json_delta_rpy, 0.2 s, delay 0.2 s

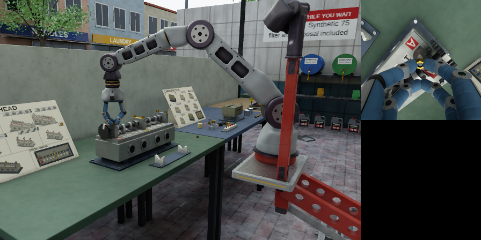R 914 278 197, 5 -6 -100, 70 72 -1, 7, tips 18 -12 145, 18 11 146, -18 5 145, -18 -5 145. Base. Camera 57 1088 441, 53 -83 -20, -84 -54 2

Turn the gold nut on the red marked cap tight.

{"arm": {"position": {"x": -5.4, "y": -1.6, "z": -0.1}, "rotation": {"roll": 0.0, "pitch": 0.0, "yaw": -19.3}, "grip": 0.00}}
